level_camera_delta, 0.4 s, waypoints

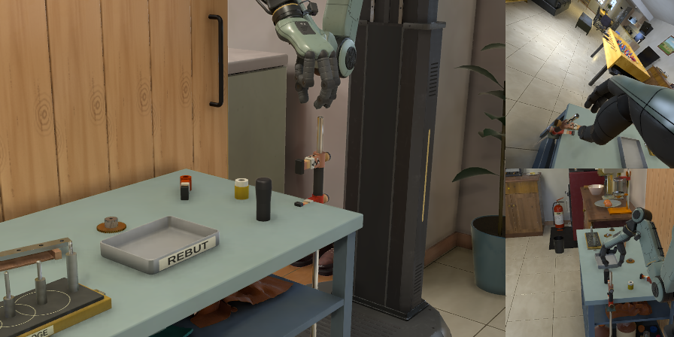R 128 262 1452, -1 100 -1, 55 0 -84, 42, tips 20 25 149, 31 87 150, 9 87 150, -14 49 80. Camera 482, 0 28 96, 100 -1 0

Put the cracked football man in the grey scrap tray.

R516592500501469499501t500499500i500500500m500500500r500500500
